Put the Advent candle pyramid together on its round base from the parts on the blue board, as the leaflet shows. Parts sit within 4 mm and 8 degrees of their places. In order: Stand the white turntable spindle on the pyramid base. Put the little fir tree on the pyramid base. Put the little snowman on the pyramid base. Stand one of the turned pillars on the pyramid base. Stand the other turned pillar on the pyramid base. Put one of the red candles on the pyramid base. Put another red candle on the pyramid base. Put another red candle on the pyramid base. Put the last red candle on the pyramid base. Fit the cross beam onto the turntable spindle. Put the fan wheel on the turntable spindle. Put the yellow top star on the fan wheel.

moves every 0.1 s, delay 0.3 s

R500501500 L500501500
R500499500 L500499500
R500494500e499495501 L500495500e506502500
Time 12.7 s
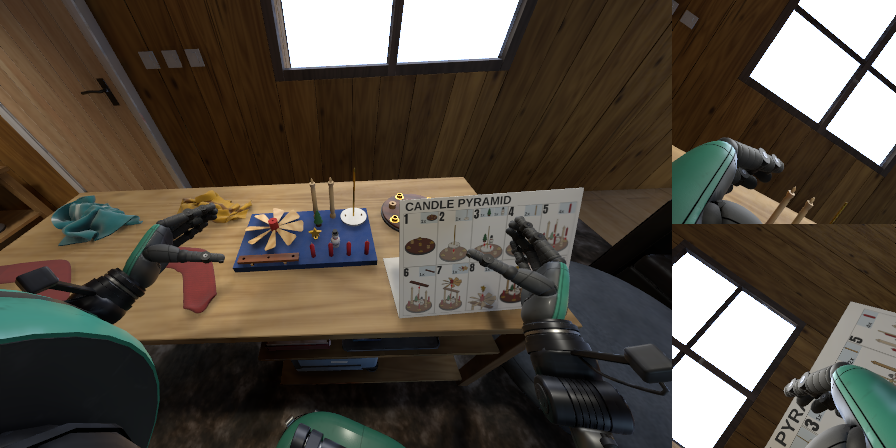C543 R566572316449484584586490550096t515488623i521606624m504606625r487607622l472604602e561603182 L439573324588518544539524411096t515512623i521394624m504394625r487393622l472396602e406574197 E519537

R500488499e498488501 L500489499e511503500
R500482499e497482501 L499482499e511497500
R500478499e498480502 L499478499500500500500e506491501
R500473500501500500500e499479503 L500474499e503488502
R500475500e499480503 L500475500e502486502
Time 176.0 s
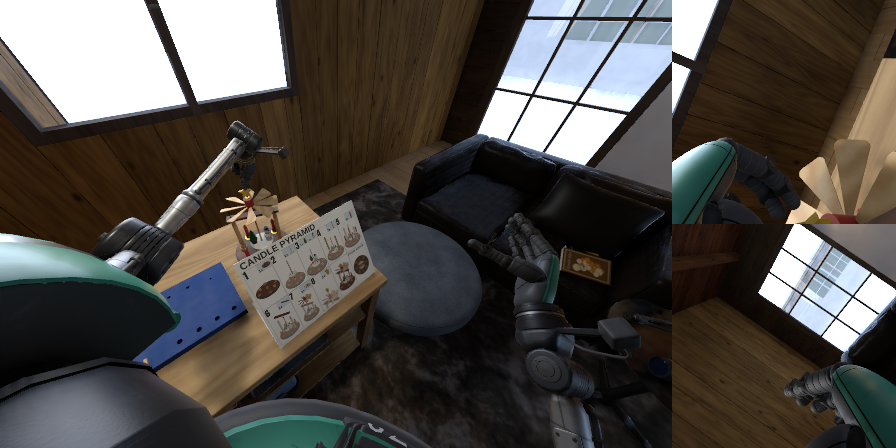C543 R575574324453484587588490546096t515488623i521606624m504606625r487607622l472604602e555607193 L423600406467594492527501404019t515470624i524436625m507436625r490459565l478461558e419572307 E522543

L462500460t500506500i500494500m500493500r500501500
L463502461t500512500i500488500m500488500
L464503461t500516500i500483500m500483500
L465504461499500500500t500515500i500485500m500486500
L464505461i500491500
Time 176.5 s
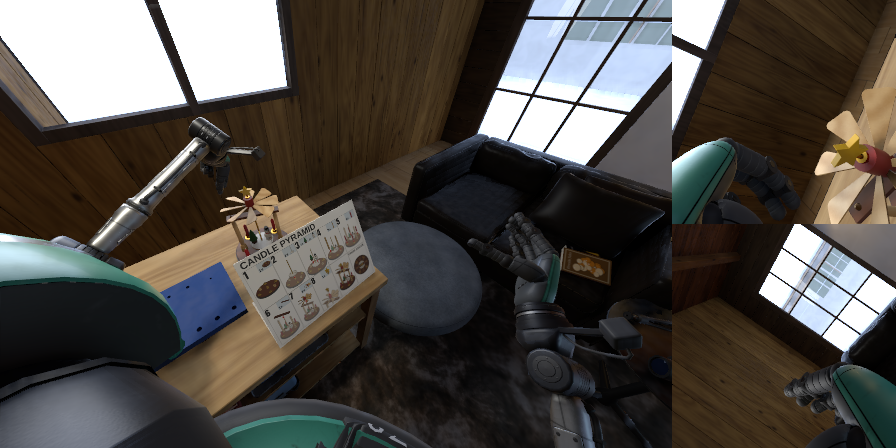C543 R575574324453484587588490546096t515488623i521606624m504606625r487607622l472604602e555607193 L409594389467594492527502404022t515472624i524435625m507435625r490459566l479461559e400570293 E522543

L463506461
L464506462
L467506466
L472506472
L480506479
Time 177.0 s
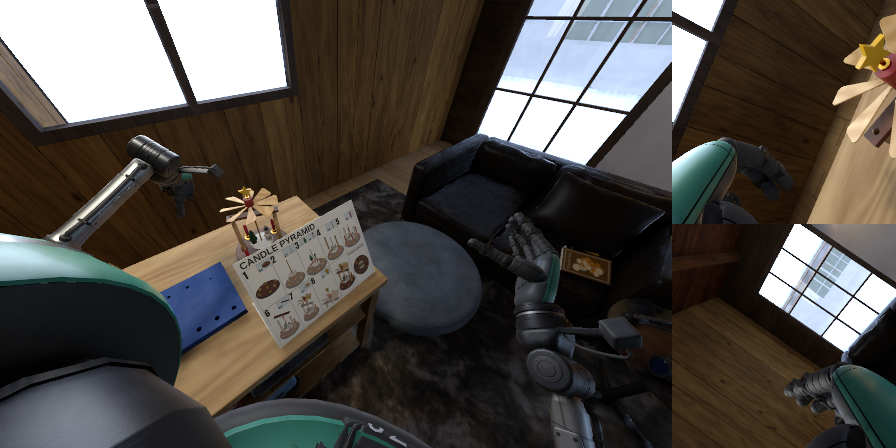C543 R575574324453484587588490546096t515488623i521606624m504606625r487607622l472604602e555607193 L392596369467594493526502404059t515490624i524416625m507416625r490460566l479461559e389572270 E522543

L488504488
L495503495
hold
hold
hold
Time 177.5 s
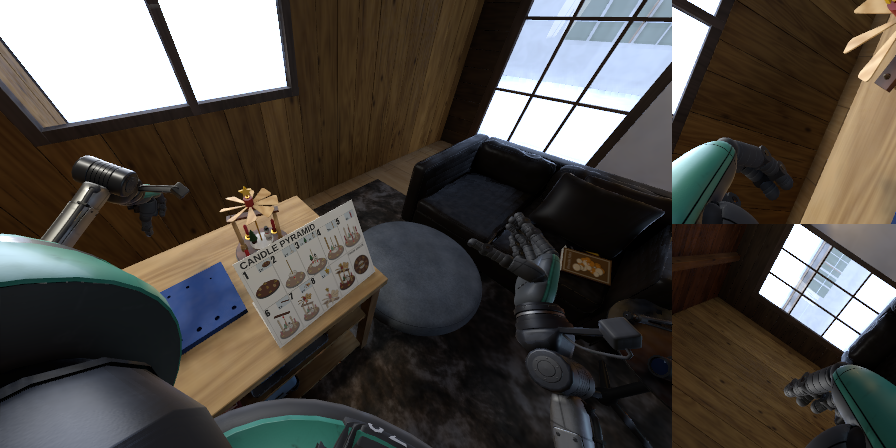C543 R575574325453484587588490546096t515488623i521606624m504606625r487607622l472604602e555607193 L380598356467594492526501404060t515491624i524416625m507416625r490460566l479461559e390579256 E522543

hold
hold
hold
hold
hold
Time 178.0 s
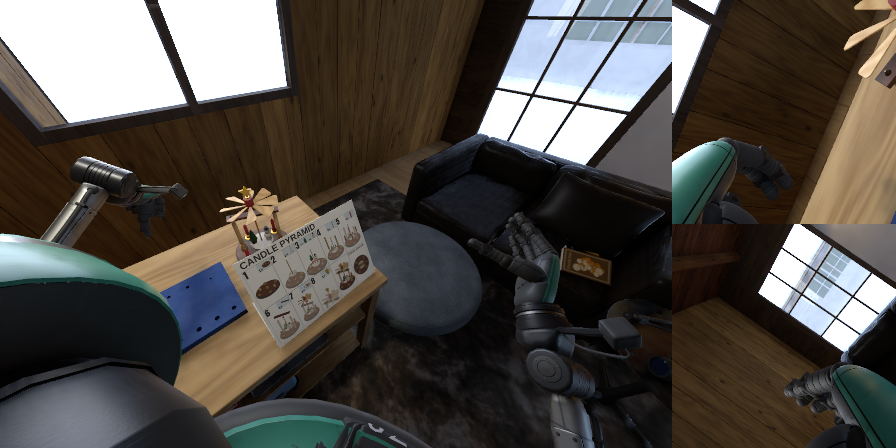C543 R575574324453484587588490546096t515488623i521606624m504606625r487607622l472604602e555607193 L379598356467594492527501404060t515491624i524416625m507416625r490460566l479461559e390579256 E522543

hold
hold
hold
hold
hold
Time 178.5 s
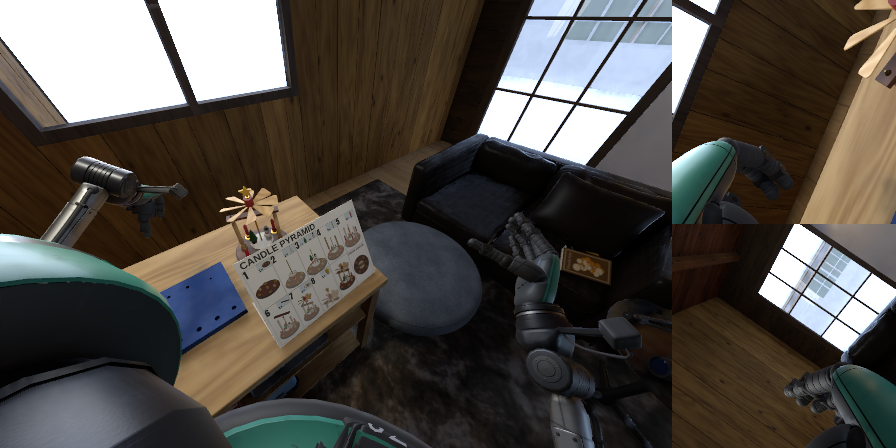C543 R575574324453484587588490546096t515488623i521606624m504606625r487607622l472604602e555607193 L379598356467594492527501404060t515491624i524416625m507416625r490460566l479461559e390579256 E522543

done
